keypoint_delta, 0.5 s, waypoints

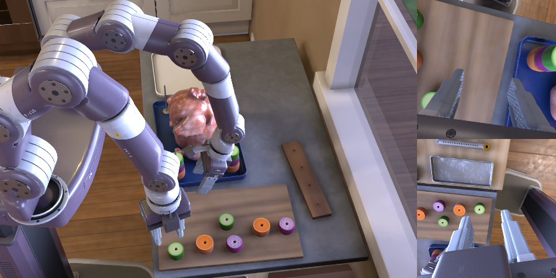R -88 1061 641, 0 100 0, -92 0 -39, 40. L -21 1273 943, -36 93 -5, -15 -1 99, 60. Base. Camera 2195, 0 76 65, 100 0 0

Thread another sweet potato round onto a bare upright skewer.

R499500499500500501500500501 L503554375481500432563498471 B500500500
